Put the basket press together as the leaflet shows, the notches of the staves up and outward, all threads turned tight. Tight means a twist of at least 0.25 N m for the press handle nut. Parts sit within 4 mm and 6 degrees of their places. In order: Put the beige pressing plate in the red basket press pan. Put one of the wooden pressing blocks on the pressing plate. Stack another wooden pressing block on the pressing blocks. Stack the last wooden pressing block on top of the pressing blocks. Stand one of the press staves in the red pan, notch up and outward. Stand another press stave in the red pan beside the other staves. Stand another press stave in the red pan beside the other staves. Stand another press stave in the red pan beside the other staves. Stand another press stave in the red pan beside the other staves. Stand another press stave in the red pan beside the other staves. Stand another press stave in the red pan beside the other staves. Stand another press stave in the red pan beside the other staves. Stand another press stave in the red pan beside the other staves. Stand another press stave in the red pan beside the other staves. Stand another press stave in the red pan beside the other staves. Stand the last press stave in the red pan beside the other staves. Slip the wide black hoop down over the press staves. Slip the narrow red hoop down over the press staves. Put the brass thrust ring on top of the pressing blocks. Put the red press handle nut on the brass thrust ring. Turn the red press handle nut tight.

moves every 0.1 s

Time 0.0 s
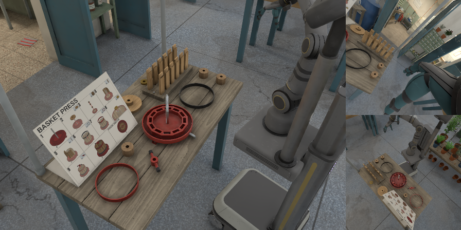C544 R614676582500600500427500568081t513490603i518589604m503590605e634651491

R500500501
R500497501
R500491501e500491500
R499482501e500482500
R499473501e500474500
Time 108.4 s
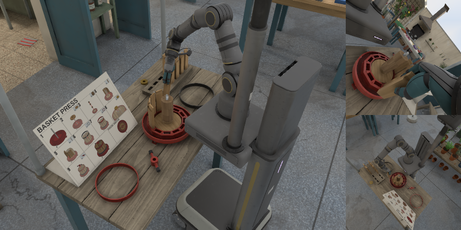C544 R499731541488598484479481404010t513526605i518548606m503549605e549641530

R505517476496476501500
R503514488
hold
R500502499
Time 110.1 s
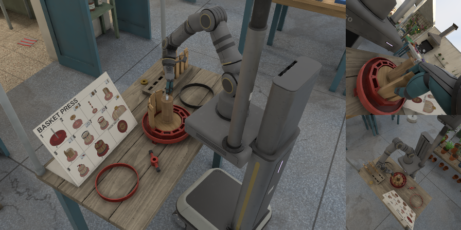C544 R501739534493597479499479402010t513526605i518548606m503549605e544645532

R496505491511501496500
R493506485515501494500
R492508484515501493500
R494508486512500494500
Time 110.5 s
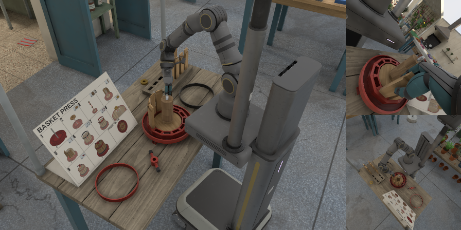C544 R500741531498600492497492400010t513526605i518548606m503549605e544642527

R496509491509500496500
R498507495
R499505499
R500503500
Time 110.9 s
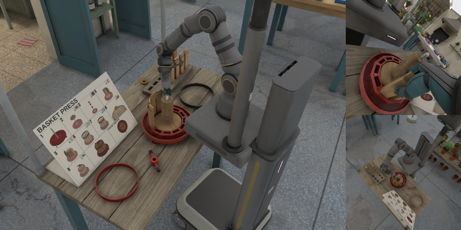C544 R499743529501600500497500400010t513526605i518548606m503549605e542642525

hold
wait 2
Rt500503500i500498500
Rt501500500i500499500m500499500
Rt500499500i500501500m500501500
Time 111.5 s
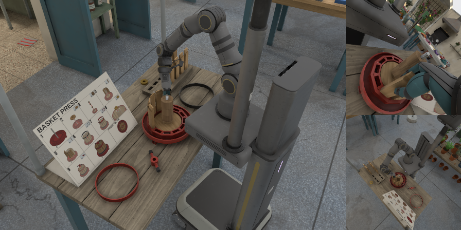C544 R499744529501600500497500400011t512525605i518548606m503549605e542642525

Rt500498500i500502500m500502500
Rt500498500i500503500m500503500
Rt500497500i500503500m500504500
Rt500494500i500509500m500508500
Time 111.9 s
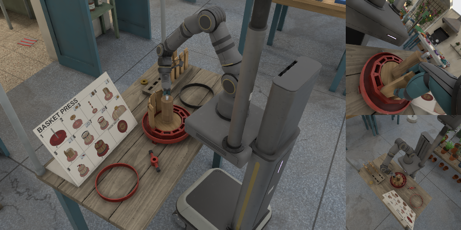C544 R499744529501600500497500400017t512522605i518551606m503553605e542642525

Rt500497500
Ri500506499
hold
hold
hold
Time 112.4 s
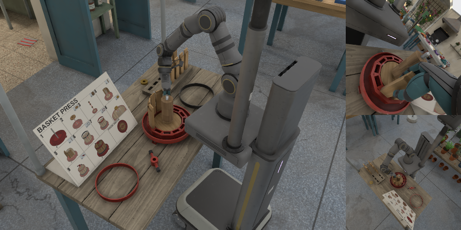C544 R499744529501600500497500400026t512520605i518558605m503559605e542642525

R500493500
R500480500
R500463500t500499499i499501500m501501500
R500447501500500501500
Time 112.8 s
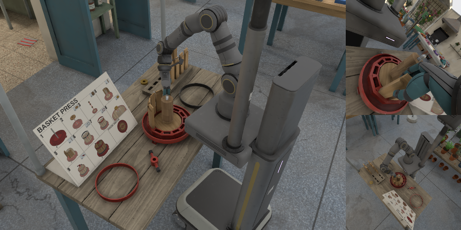C544 R499739529501600500497500400026t512520605i518559605m503559605e544640523

R500446511500507501500
R499457528500520501500
R498475547500535500500
R497490561500545500500
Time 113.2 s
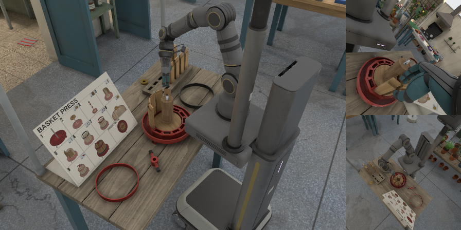C544 R498724535500600500481500402028t512519604i517560605m504560605e550635519

R497499569500550500500
R497503571500552500500
R497504571500552501500e501507515
R497504571500552501500
